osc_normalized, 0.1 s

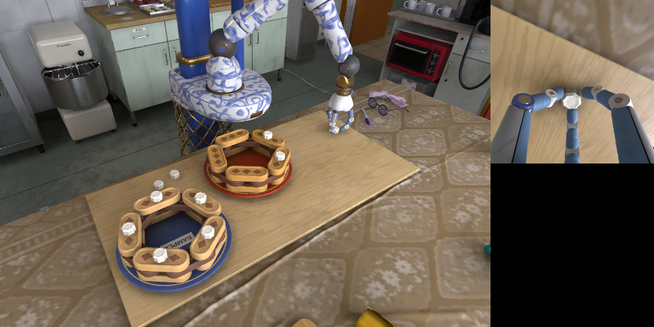R 427 282 29, 0 0 -100, 98 -17 0, 32, tips 0 -23 147, 21 12 147, -21 12 147. Base. Camera 1100 -638 706, -64 45 -62, 58 81 -1

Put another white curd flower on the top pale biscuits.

[0.000, 0.000, 0.000, 0.000, 0.000, 0.000, 0.64, 0.000, 0.000, 0.000, 0.000, 0.000, 0.000, 0.004, -0.006, -0.005, 0.000, 0.000, 0.000]
